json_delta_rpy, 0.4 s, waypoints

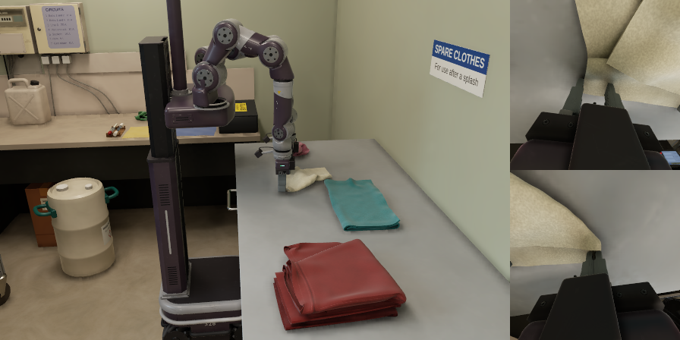R 307 -268 821, -1 0 -100, -12 -99 0, 4. L 357 -77 815, -1 -3 -100, -21 -98 3, 41. Base. Camera 79 -1796 1534, 8 92 -38, 100 -9 -2

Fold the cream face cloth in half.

{"right": {"position": {"x": 0.6, "y": 1.6, "z": -0.1}, "rotation": {"roll": -0.1, "pitch": 0.1, "yaw": 0.1}, "grip": 0.03}, "left": {"position": {"x": -1.1, "y": 0.2, "z": -3.8}, "rotation": {"roll": 0.0, "pitch": 0.3, "yaw": -0.1}}, "base": {"forward": 0.0, "left": 0.1, "turn_left": 0.0}}
